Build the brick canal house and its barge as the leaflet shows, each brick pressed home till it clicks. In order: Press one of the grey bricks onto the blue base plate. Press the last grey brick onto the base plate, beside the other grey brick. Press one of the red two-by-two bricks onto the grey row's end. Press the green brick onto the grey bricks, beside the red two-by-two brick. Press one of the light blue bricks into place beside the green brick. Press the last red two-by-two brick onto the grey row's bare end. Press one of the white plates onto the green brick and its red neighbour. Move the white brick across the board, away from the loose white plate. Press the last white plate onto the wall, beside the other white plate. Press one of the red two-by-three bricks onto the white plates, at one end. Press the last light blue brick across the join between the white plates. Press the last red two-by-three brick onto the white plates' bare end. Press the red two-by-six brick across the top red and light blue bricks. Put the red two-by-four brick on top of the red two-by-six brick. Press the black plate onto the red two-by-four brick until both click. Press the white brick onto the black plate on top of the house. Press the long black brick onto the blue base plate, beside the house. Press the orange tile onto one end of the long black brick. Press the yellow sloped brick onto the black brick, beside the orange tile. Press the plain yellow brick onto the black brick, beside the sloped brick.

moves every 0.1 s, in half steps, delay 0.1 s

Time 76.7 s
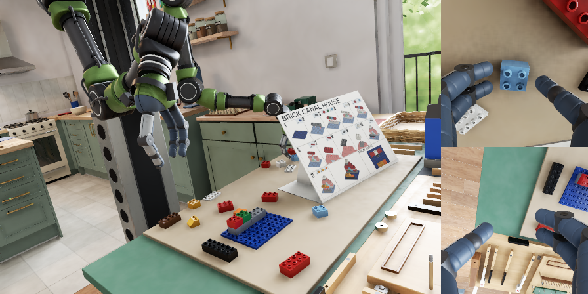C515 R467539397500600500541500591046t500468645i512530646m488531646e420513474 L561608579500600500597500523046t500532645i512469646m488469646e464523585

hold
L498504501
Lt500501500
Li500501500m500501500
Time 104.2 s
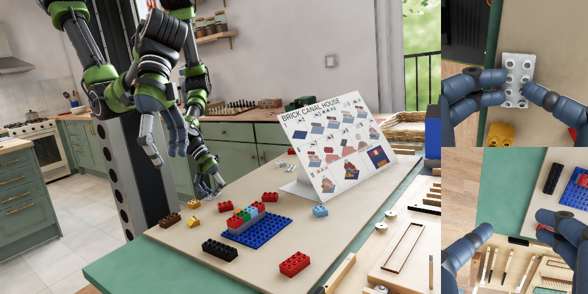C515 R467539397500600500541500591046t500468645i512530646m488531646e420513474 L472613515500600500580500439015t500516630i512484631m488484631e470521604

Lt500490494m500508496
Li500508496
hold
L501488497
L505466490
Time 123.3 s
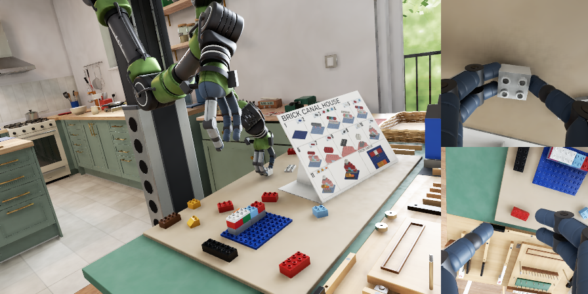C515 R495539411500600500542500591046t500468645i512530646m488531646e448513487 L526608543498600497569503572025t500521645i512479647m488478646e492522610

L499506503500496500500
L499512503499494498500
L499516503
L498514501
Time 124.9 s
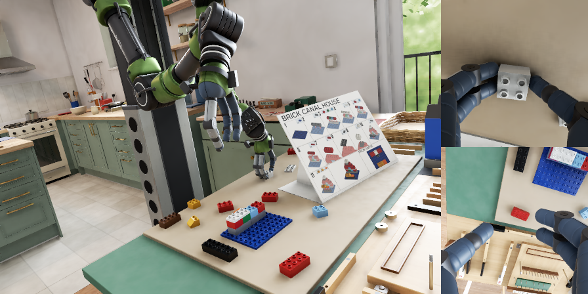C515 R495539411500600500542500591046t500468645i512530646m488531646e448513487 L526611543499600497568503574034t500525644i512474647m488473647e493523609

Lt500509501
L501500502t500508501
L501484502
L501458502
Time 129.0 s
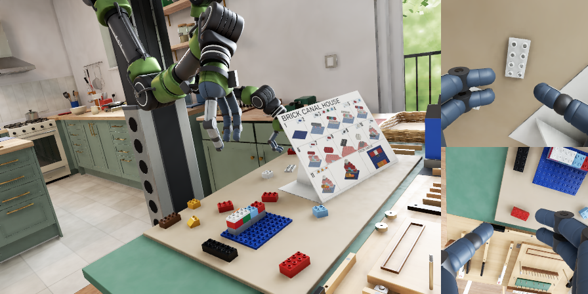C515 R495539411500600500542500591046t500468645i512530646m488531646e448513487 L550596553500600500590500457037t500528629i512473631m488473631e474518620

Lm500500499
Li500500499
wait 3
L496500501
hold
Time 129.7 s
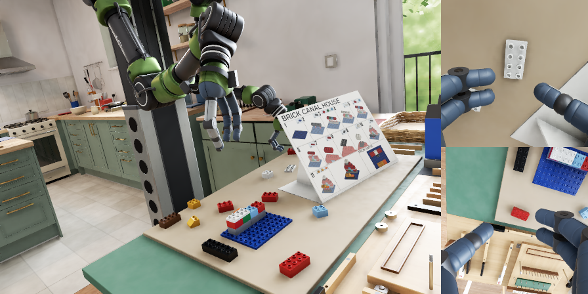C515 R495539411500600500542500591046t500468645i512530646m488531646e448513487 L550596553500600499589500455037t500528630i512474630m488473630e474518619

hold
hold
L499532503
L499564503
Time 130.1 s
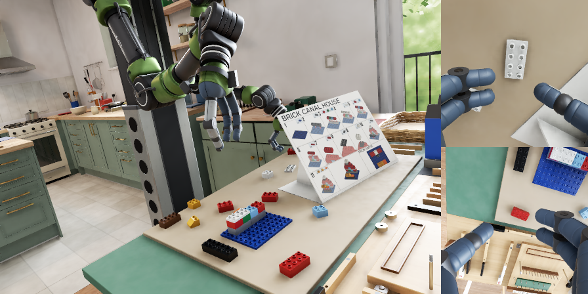C515 R495539411500600500542500591046t500468645i512530646m488531646e448513487 L550596553500600499589500455037t500528630i512474630m488473630e474518619

L499586503
L500582500500500500500
L500570500
L500554500
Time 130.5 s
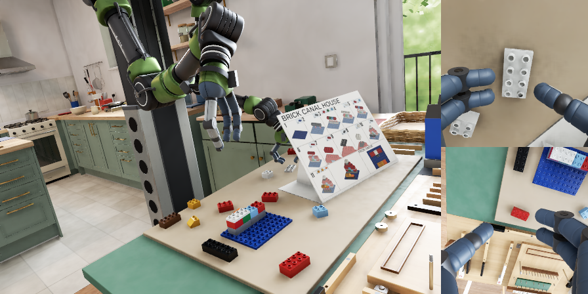C515 R495539411500600500542500591046t500468645i512530646m488531646e448513487 L550610554500600500589500455037t500528630i512474630m488473630e476519617

L498534501
hold
hold
hold
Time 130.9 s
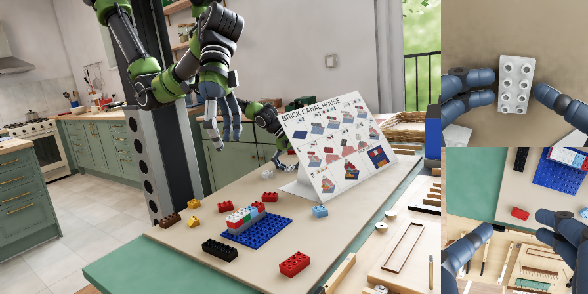C515 R495539411500600500542500591046t500468645i512530646m488531646e448513487 L550615553500600499589499455036t500527629i512474630m488473630e479520615

hold
L497496503
L497488503
L497486503t500501501
hold
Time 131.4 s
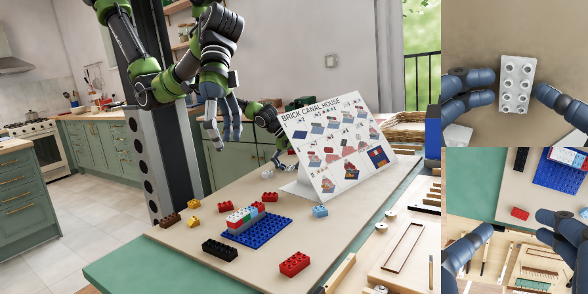C515 R496539411500600500542500591046t500468645i512530646m488531646e448513487 L550615553500600500589500455037t500528629i512474630m488473630e478520615

hold
hold
hold
Lt500496500i500504501m500504501
Lt500495500
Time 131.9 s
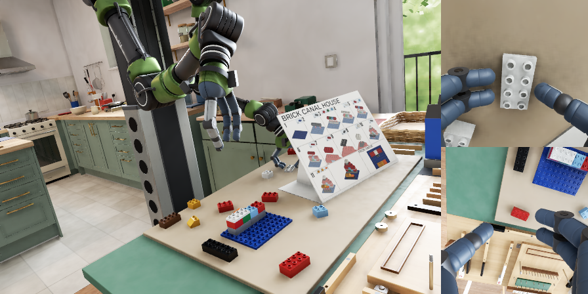C515 R495539411500600500542500591046t500468645i512530646m488531646e448513487 L550613554500600500589500455037t500528630i512474630m488473630e478520615

Lt500495500i500505500m500505500
Lt500495500i500505500m500505500
Lt500495500i500505500m500505500
Lt500495500i500505500m500505500
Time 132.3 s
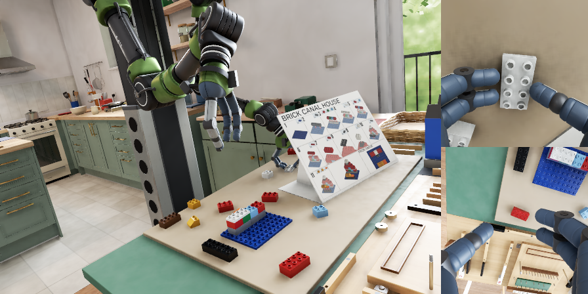C515 R495539411500600500542500591046t500468645i512530646m488531646e448513487 L550613553500600500589500455027t500523630i512478631m488478631e478520615

Lt500495500i500505500m500505500
Lt500495500i500505500m500505500
Lt500499500i500505500m500501500
Lt500497498i500502499m500502499
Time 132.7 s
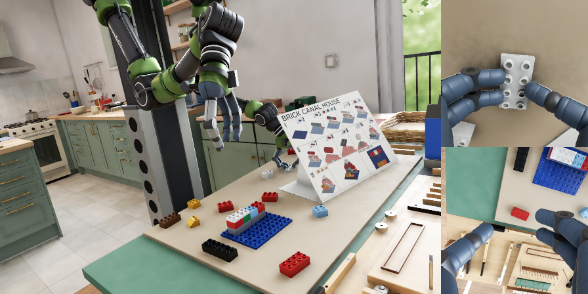C515 R495539411500600500542500591046t500468645i512530646m488531646e448513487 L550613553500600500589500455018t500518630i512483631m488483631e478520615

Lt500493495i500505497m500505497
Lt500489493i500507495m500507496
hold
Li500508496
L495498498500502500500
L482486485
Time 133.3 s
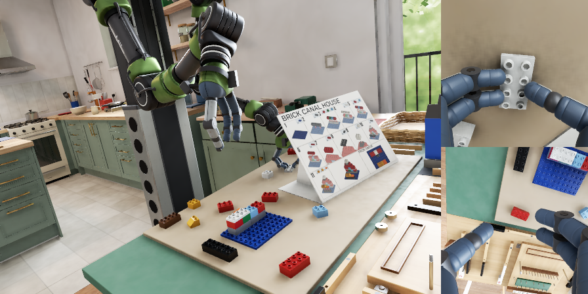C515 R495539411500600500542500591046t500468645i512530646m488531646e448513487 L550613553500600500589500455018t500518630i512483631m488483630e478520615

L463472468500504500500
L439458447500508500500
L421450432500510500500
L410448419500512500500
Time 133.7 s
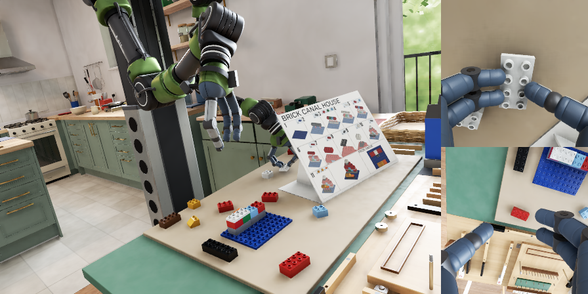C515 R495539411500600500542500591046t500468645i512530646m488531646e448513487 L543608547500600500588500452018t500518630i512483631m488483630e479519619

L408448413500510500500
L412454406501510502500
L417458398501510502500
L427468388501512502500
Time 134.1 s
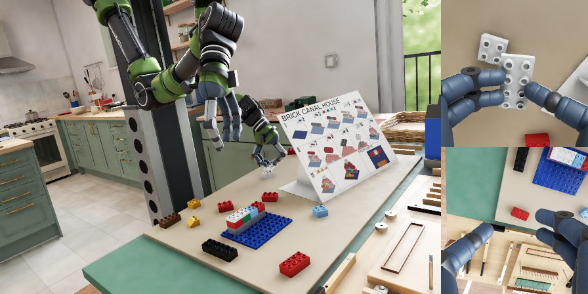C515 R495539411500600500542500591046t500468645i512530646m488531646e448513487 L528600532501600501584500446018t500518630i512483631m488483630e488520621

L435478381500512500500
L444486377501512502500
L451492373501510502500
L459496372501510502500
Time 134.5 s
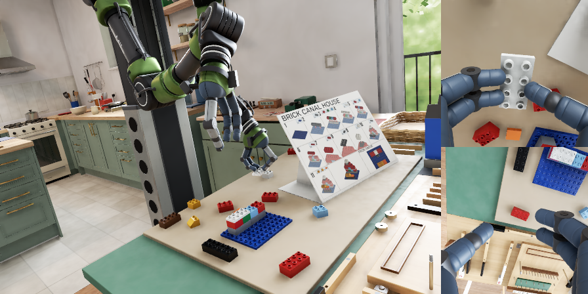C515 R495539410500600500542500591046t500468645i512530646m488531646e448513487 L517596511501600501580500440018t500518630i512483631m488483630e495523607

L463498369500512500500
L467500370498512501500
L469502369498514501500
L471504370496514501500
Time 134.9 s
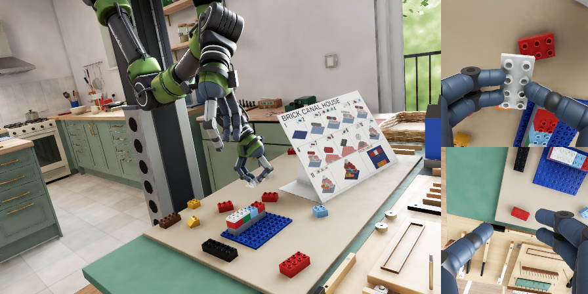C515 R495539410500600500542500591046t500468645i512530646m488531646e448513487 L511596487501600502576501435018t500518630i512483631m488483630e496522585

L475504373498514501500
L479506391496510501500
L484506417498508501500
L490506453
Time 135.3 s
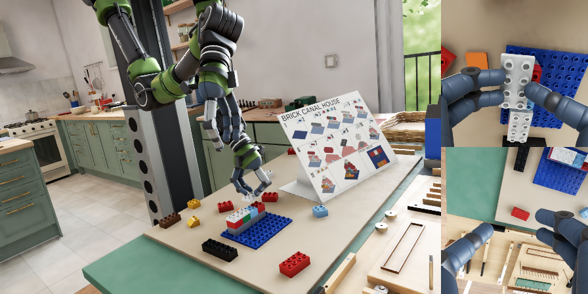C515 R495539410500600500542500591046t500468645i512530646m488531646e448513487 L506598466500600501571500430018t500518630i512483631m488483630e495516562

hold
hold
hold
L499498504498500501500
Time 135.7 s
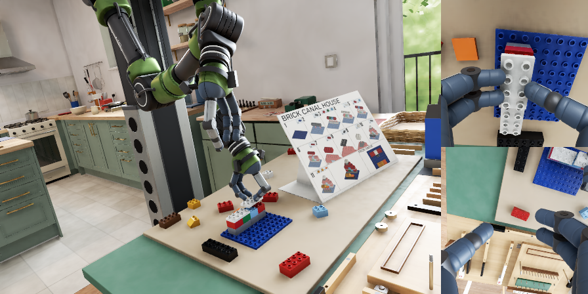C515 R495539410500600500542500591046t500468645i512530646m488531646e448513487 L505599461500600501570500429018t500518630i512483631m488483630e495513555

hold
hold
hold
L501498502
hold
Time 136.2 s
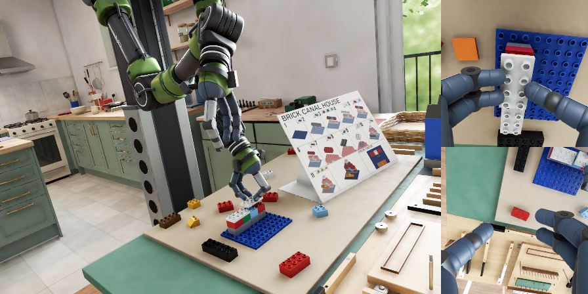C515 R495539410500600500542500591046t500468645i512530646m488531646e448513487 L505599461500600500570500429018t500518630i512483631m488483630e495513555

L503498503
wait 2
L501498502
Li500509495m500507498
hold
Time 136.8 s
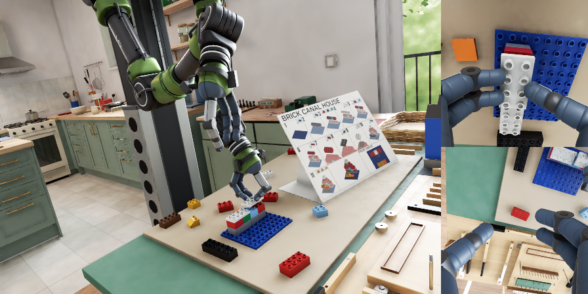C515 R495539410500600500542500591046t500468645i512530646m488531646e448513487 L506599461500600500570500429018t500518630i512483631m488483630e495513555

L501500502
L503502501498502501500t500495498i500504499m500506498
L503506501t500497500i500503500
L501508502t500501506i500500504m500503502
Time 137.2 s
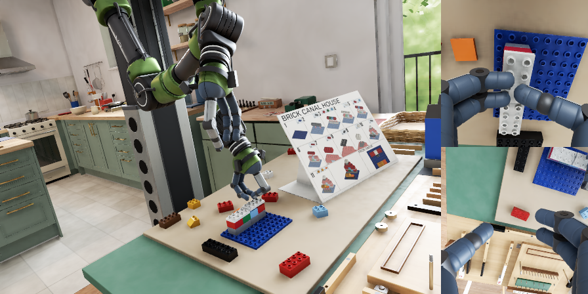C515 R495539410500600500542500591046t500468645i512530646m488531646e448513487 L506599461500600500570500428000t500508624i512492627m488490629e495513555

L499506503i500501504
Lt500500504i500502503m500502502
Lt500497501i500504501m500504501
Lt500497498i500502499m500502499
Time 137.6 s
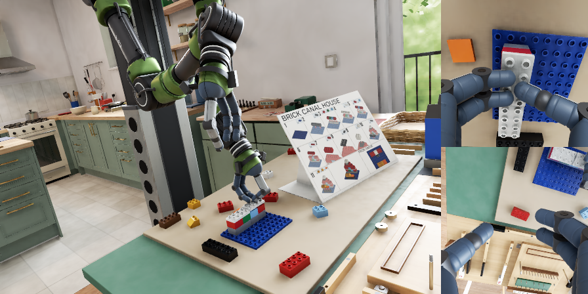C515 R495539410500600500542500591046t500468645i512530646m488531646e448513487 L506600461500600499569500428000t500508629i512493631m488493630e495513555

Lt500500499i500499499m500499499
Lt500509500i500490500m500490500
Lt500518502i500484501m500484501
Lt500518501i500481501m500481501
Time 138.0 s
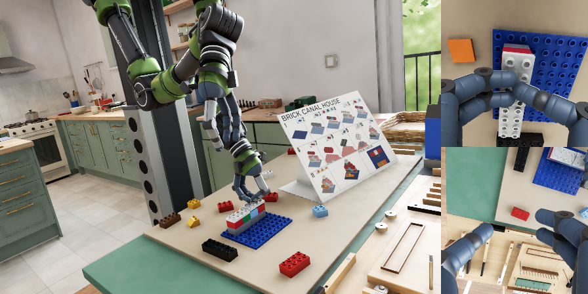C515 R495539410500600500542500591046t500468645i512530646m488531646e448513487 L506600461500600499569500428000t500508628i512492630m488492630e495513555

Lt500514500
hold
hold
hold
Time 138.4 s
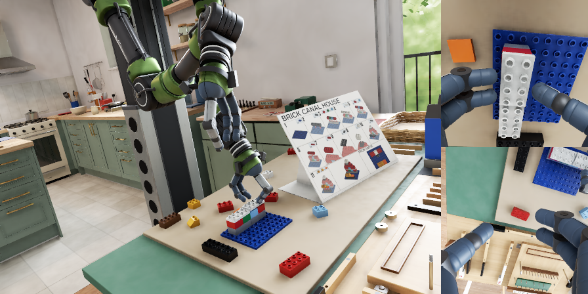C515 R495539410500600500542500591046t500468645i512530646m488531646e448513487 L506600461500600499569500428035t500527629i512475631m488475631e495513555

L501494502
L499486503500504500500
L499484503
L499488504
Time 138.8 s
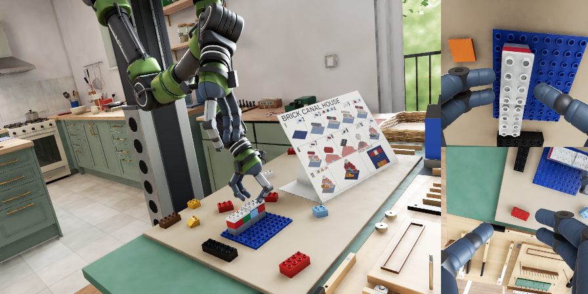C515 R495539410500600500542500591046t500468645i512530646m488531646e448513487 L506599461500600500569500427037t500528629i512474631m488474631e495513555

hold
hold
hold
L501508502502500499500
L501518502
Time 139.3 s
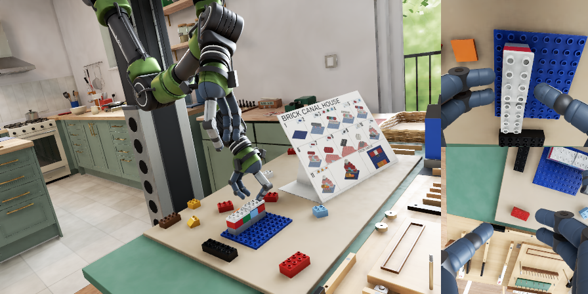C515 R495539410500600500542500591046t500468645i512530646m488531646e448513487 L506598461500600500568500427037t500528629i512474631m488474631e495513556

L499516503
L499508503
hold
hold
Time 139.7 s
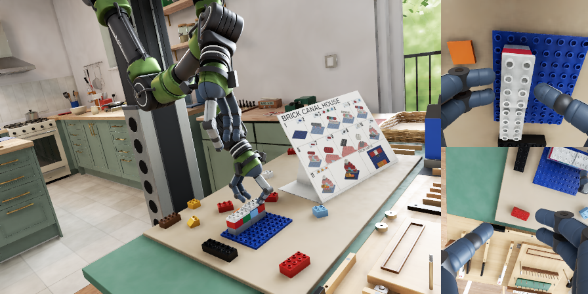C515 R495539410500600500542500591046t500468645i512530646m488531646e448513487 L506601461500600501568501427037t500528629i512474631m488474631e495512554

Lt500496500i500505500m500504500
Lt500495500m500505500
Lt500495500i500505500m500505500
Lt500495500i500505500m500505500
Lt500495500i500505500m500505500
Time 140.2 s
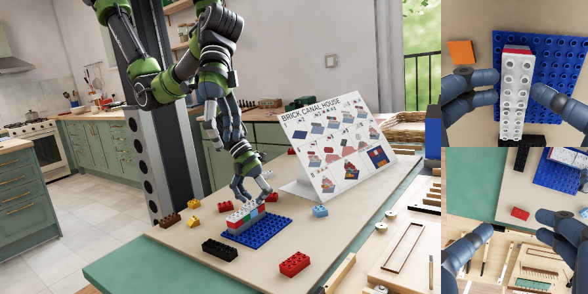C515 R495539410500600500542500591046t500468645i512530646m488531646e448513487 L506601461500600500568500427028t500523629i512478631m488478631e495512554

Lt500495500i500505500m500505500
Lt500495500i500505500m500505500
Lt500495500i500505500m500505500
Lt500495500i500505500m500505500
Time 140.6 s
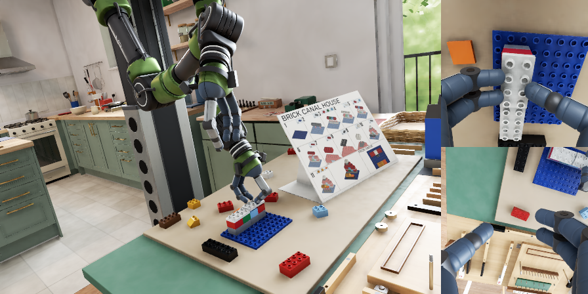C515 R495539410500600500542500591046t500468645i512530646m488531646e448513487 L506601461500600500568500427017t500518629i512483631m488483631e495512554

Lt500501500i500501500m500505500
Lt500498498i500503498m500502498
Lt500493496i500505497m500504497
Lt500491495i500505497m500504497
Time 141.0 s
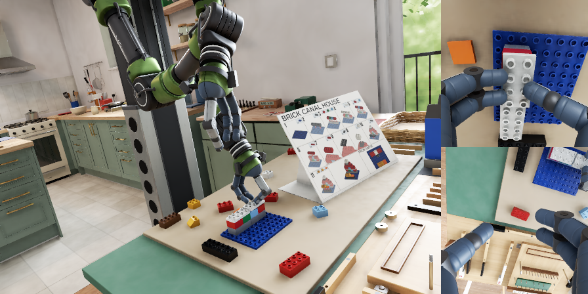C515 R495539410500600500542500591046t500468645i512530646m488531646e448513487 L506601461500600500568500427014t500517630i512485631m488486631e495512554

hold
hold
L501496502
L501494502t500492496
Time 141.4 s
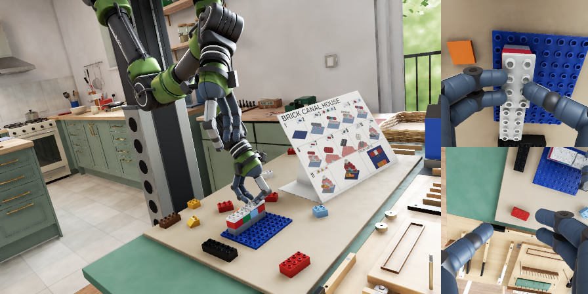C515 R495539410500600500542500591046t500468645i512530646m488531646e448513487 L506601461500600501568500427014t500517629i512485631m488486631e495512554

L501490502
L499486503
hold
hold
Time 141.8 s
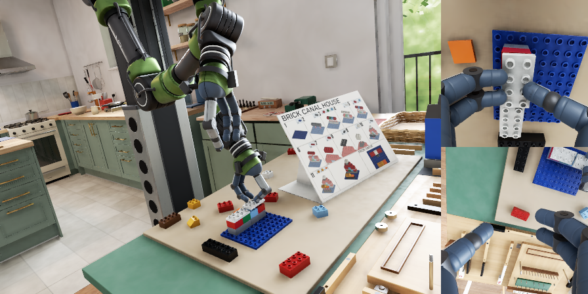C515 R495539410500600500542500591046t500468645i512530646m488531646e448513487 L506599461500600500568500427014t500517630i512485631m488486631e495513555

hold
hold
L499498504499502496500
L498498505499504496500
L496502506499504496500
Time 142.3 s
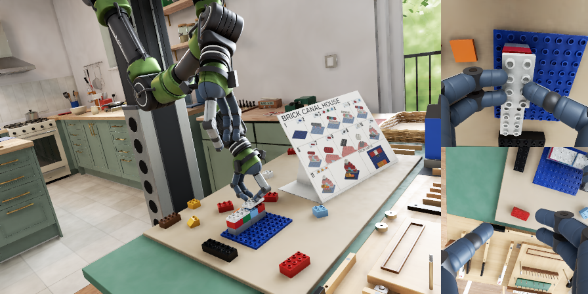C515 R495539410500600500542500591046t500468645i512530646m488531646e448513487 L506599461500600500568500427014t500517630i512485631m488486631e495513555

L496508506
L498510505
L499508503
L500504500
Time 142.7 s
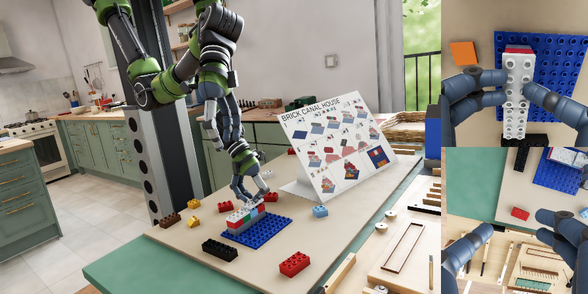C515 R495539410500600500542500591046t500468645i512530646m488531646e448513487 L505600462502600500567499425014t500517630i512485631m488486631e495513555

L499502498
L499502498
L499502498
L501510502t500491495i500507497m500506497
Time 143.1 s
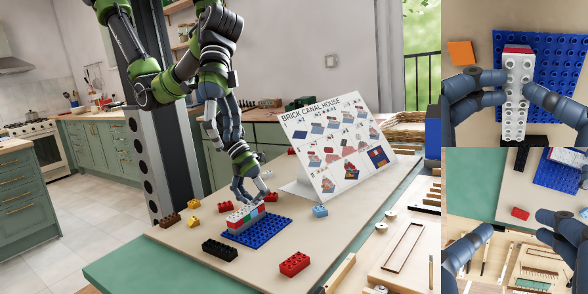C515 R495539410500600500542500591046t500468645i512530646m488531646e448513487 L505601461502600500567499425014t500516629i512485631m488485631e495512554

L499520504m500507497
L499528504t500490494i500508496m500508496
L499532504i500509496
L499528504
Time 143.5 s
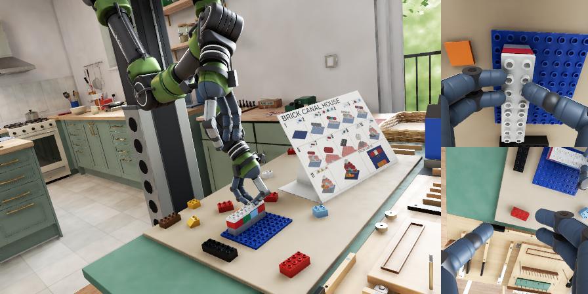C515 R495539411500600500542500591046t500468645i512530646m488531646e448513487 L505602461502600499567498425014t500516629i512484631m488485630e495512553

hold
L499512504
L499502504
L499500504
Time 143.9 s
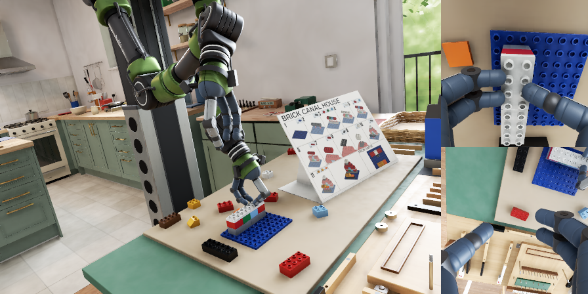C515 R495539411500600499542501591046t500468645i512530646m488531646e448513487 L505603461502600499567498425015t500516628i512484630m488484629e495511552

hold
hold
hold
hold
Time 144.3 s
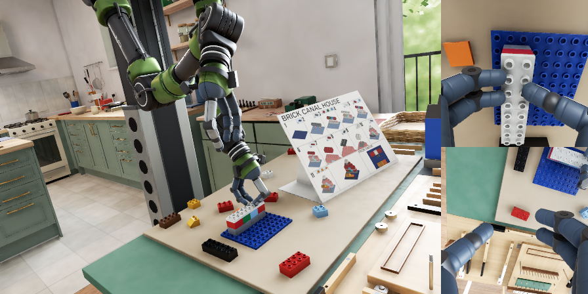C515 R495539410500600500542500591046t500468645i512530646m488531646e448513487 L505602461502600500567499425014t500516628i512484631m488484630e495512554

Lt500492497i500507497m500506498
Lt500497499i500502499m500502499
Lt500501500i500499500m500499500
Lt500502500i500498500m500498500
Lt500504500i500496500m500496500
Lt500505500i500495500m500495500
Lt500512501i500488500m500491500
